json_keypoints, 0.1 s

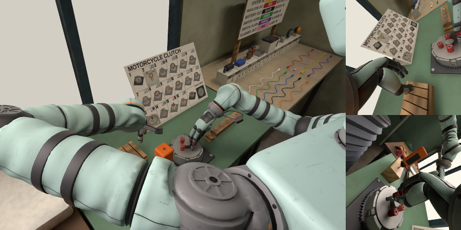R 403 -14 118, 9 22 -97, -22 96 19, 9, tips 13 28 104, 20 52 105, 5 48 105. L 470 169 151, 0 0 -100, -89 46 0, 28, tips 13 -19 104, 20 -59 106, 6 -59 105. Base. Camera -42 341 709, 66 -37 -65, -45 -89 6
{"right": {"points": [392.1, -40.4, 235.0, 406.6, -28.2, 115.6, 400.1, -0.6, 121.2], "thumb": [13.1, 28.3, 104.4], "index": [20.2, 51.7, 104.9], "middle": [5.3, 47.7, 105.3]}, "left": {"points": [469.8, 169.2, 270.9, 449.1, 180.2, 150.8, 491.4, 158.2, 151.0], "thumb": [12.7, -19.0, 104.2], "index": [20.4, -59.3, 105.6], "middle": [5.6, -59.5, 105.3]}, "base": [0.0, 0.0, 0.000]}

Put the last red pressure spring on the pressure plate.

{"right": {"points": [388.9, -42.3, 230.7, 406.1, -23.3, 113.0, 401.7, -4.2, 117.1], "thumb": [13.8, 38.0, 101.3], "index": [19.3, 46.8, 104.0], "middle": [5.0, 42.7, 103.2]}, "left": {"points": [469.6, 169.0, 271.0, 448.9, 180.0, 150.9, 491.3, 158.0, 151.1], "thumb": [12.9, -18.5, 104.2], "middle": [5.6, -59.6, 105.4]}}
